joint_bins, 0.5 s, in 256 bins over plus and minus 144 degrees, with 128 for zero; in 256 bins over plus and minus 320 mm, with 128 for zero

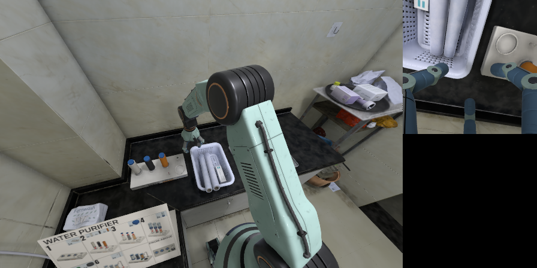R joints -13 36 95 -3 43 -58, 519 114 204, 2 -1 -100, 30 95 0, 68, tips 0 -43 147, 36 21 146, -36 21 147. Torso joints 306. Base. Head -16 48. Camera 46 188 827, 65 -18 -74, -27 -96 0

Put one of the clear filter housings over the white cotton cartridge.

140 126 132 129 124 107 128 128 128 128 128 128 128 128 128 128 128 128 128 128 128 128
